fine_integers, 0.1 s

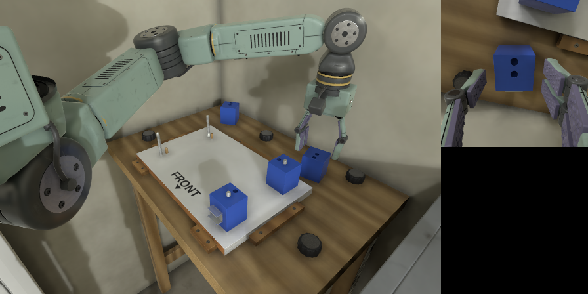R 653 -309 82, 0 0 -100, 22 97 0, 68. Base. Camera 101 -323 410, 76 36 -54, 42 -91 -2
65263,-30872,8206,3534,31171,-4,6756,0,0,0

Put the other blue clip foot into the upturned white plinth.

65362,-30860,5907,3511,31180,1,6757,-16,-8,0
